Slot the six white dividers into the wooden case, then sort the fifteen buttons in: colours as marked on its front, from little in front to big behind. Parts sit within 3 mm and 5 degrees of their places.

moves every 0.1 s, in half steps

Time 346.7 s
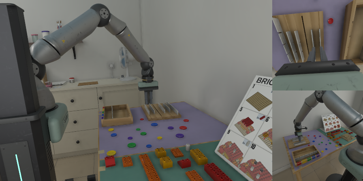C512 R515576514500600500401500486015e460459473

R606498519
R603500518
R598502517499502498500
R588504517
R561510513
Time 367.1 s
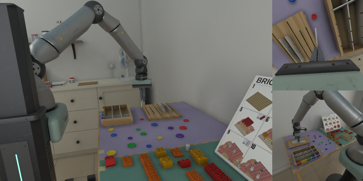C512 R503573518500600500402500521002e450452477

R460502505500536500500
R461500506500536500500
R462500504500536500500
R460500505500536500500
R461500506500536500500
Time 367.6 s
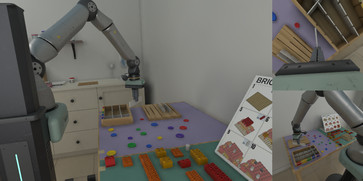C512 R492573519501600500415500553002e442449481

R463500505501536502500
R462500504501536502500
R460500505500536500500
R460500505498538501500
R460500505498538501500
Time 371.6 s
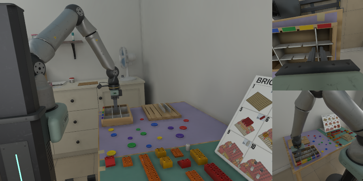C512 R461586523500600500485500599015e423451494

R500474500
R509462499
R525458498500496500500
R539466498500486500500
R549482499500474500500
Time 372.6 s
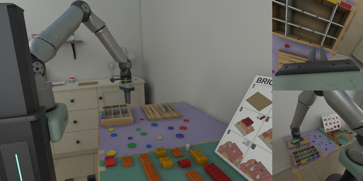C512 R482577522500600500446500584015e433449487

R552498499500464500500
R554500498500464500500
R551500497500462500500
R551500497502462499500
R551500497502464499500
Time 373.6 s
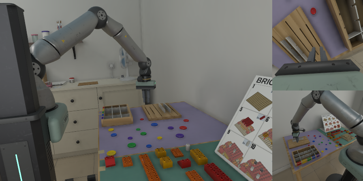C512 R510576520500600500404500528015e454458479

R549500499500462500500
R553498496500464500500
R551498497500464500500
R552500499502466499500
R554502498502470499500
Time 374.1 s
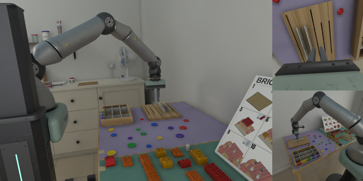C512 R525576520500600500400500494015e463466476

R547508498500478500500
R532516498
R518516498
R507510500
hold
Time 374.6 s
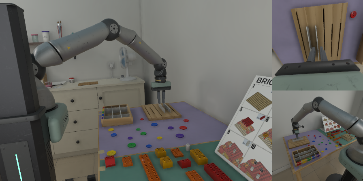C512 R531579520500600500401500487015e468473475

R498500501
hold
hold
R501514494
R503528486
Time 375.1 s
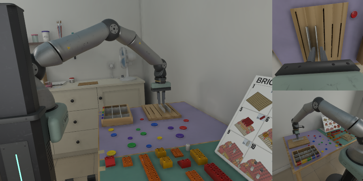C512 R531581519500600500401500487015e468473475

R502534489
R501530497
R501518502
R500508500
hold
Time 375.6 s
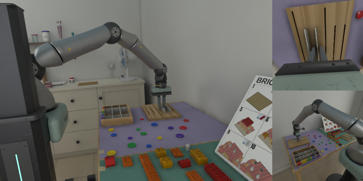C512 R531586518500600500401500488015e469477475

R500500500500500500485
hold
hold
hold
R500498500
R500486500
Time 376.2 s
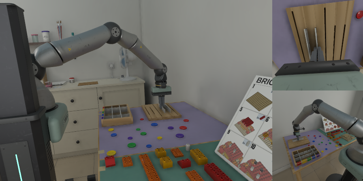C512 R531586518500600500401500487002e469477475

R499470498
R493452497
R486442497
R471454493500508500500
R458474487500520500500
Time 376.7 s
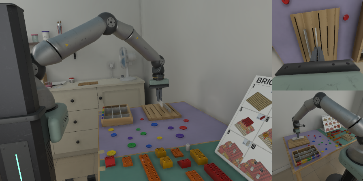C512 R527574517501600500400501492002e465467473

R452490486500528500500e467458508
R451496487498534501500
R451500487498536501500
R452500486500536500500
R453500488501536502500
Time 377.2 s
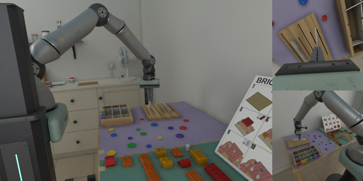C512 R513573513501600500403500525002e456456475

R453500488501536502500
R452500486500536500500
R451500487500536500500
R451500487498536501500
R452500486498536501500
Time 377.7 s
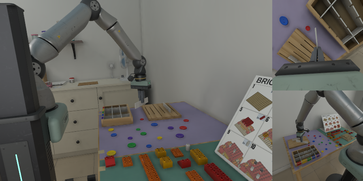C512 R500573509500600500417500556002e448449476

R451500487500536500500
R453500488500536500500
R453500488500536500500
R452500486500536500500
R451500487501536502500
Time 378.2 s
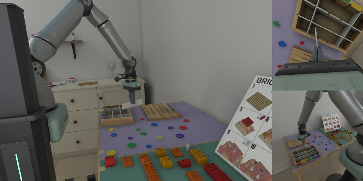C512 R487573505501600500442500581002e439444477

R452500489501536502500
R452502486498536501500
R451500487498536501500
R451500487500536500500
R452500486500536500500
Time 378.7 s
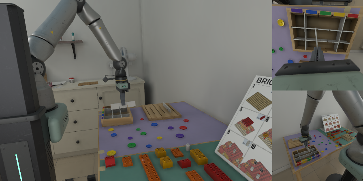C512 R473573502500600500473500596002e430439478

R452504486500528500500
R456510488500520500500
R467516490
R480522494
R492516498
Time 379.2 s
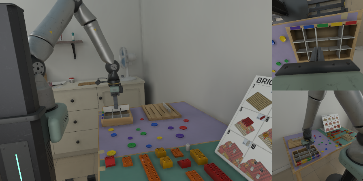C512 R464577499500600500485500599002e426438479

R497506499500500500500
hold
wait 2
R500502500
R500506500
R500510500
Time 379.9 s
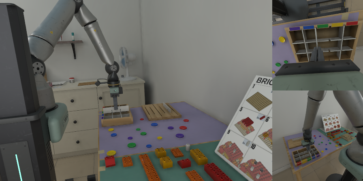C512 R464578499500600500485500599002e427439480

R503514501
R500520500
R500526500
R500528500
R500526500
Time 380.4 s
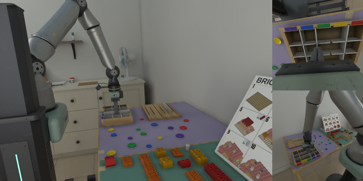C512 R465585499500600500485500599002e431443482

R500518500
R500510500
hold
hold
R500502500500502500513
hold
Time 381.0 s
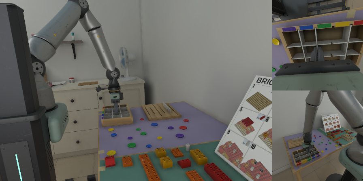C512 R465586499500600500486500599003e432444483

R500502500500500500500
hold
R500490500
R500474500
R509462503500498500500
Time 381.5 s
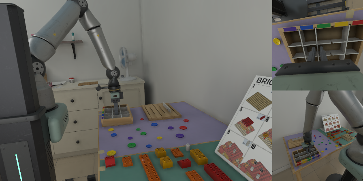C512 R465584499500600500486500599015e431443482

R526458507500494500500
R542464513500486500500
R550482515500474500500
R556496516500466500500
R556500516500464500500
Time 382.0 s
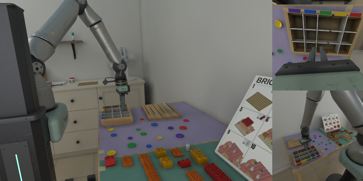C512 R476577503500600500468500595015e433442479

R554498517500464500500
R556498516500462500500
R556500516500462500500
R554500517500464500500
R553500515500464500500
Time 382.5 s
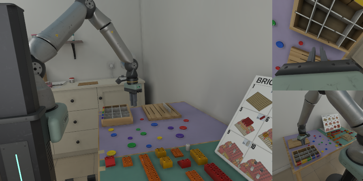C512 R491577507499600500437500578015e442447479

R556500516501464497500
R556500516501464497500
R554498517500462500500
R555498514500462500500
R556500516500464500500
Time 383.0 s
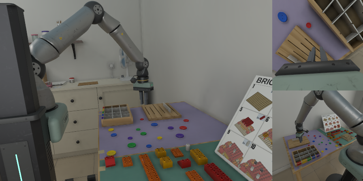C512 R506576511500600500414500551015e452454477

R554500517500464500500
R554500517500464500500
R555498514502464499500
R556500516502462499500
R556500516500462500500
